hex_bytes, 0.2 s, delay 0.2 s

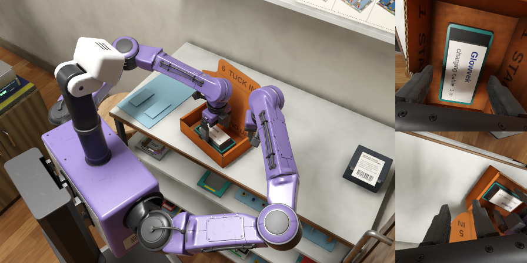R 190 937 755, 3 98 20, -99 1 13, 38. L 65 1077 896, 0 100 0, 75 0 66, 92. Base. Camera 1131, 0 77 64, 100 0 0

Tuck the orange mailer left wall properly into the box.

8457F883A87579B9AB9927FA80486E80080080005B800800800
